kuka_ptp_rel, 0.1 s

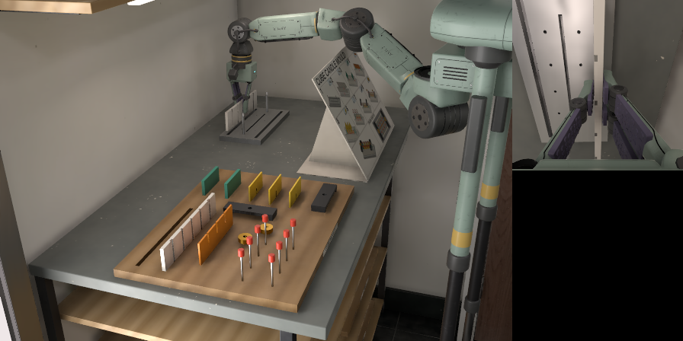R joints 34 118 -119 58 -50 82 -88, 875 -94 63, 2 3 -100, 98 20 3, 8. Torso joints 618. Base. Camera -160 1429 690, 49 -76 -42, -85 -53 -3

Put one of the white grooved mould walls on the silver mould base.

PTP_REL {A1 0.22, A2 -0.79, A3 0.79, A4 -0.21, A5 -1.05, A6 0.14, A7 0.09}
GRIP(0.1)
